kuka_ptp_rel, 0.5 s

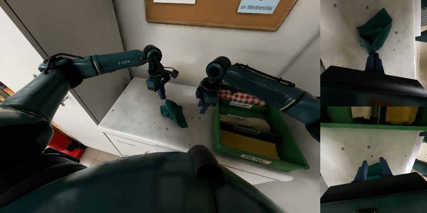R joints 78 20 -81 86 78 -94 -42, 490 -58 106, 1 -1 -100, -96 -28 0, 35. L joints 79 39 -82 91 -89 82 -61, 498 139 117, -2 -23 -97, -93 37 -7, 2. Torso joints 435. Base. Camera 103 24 510, 62 20 -75, 31 -95 0

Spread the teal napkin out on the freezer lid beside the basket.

R: PTP_REL {A1 -3.17, A2 -5.19, A3 -4.00, A4 0.90, A5 -3.17, A6 3.49, A7 4.41}
R: GRIP(37.7)
L: PTP_REL {A1 -2.24, A2 4.28, A3 2.20, A4 2.88, A5 2.64, A6 -3.41, A7 14.53}
L: GRIP(4.7)
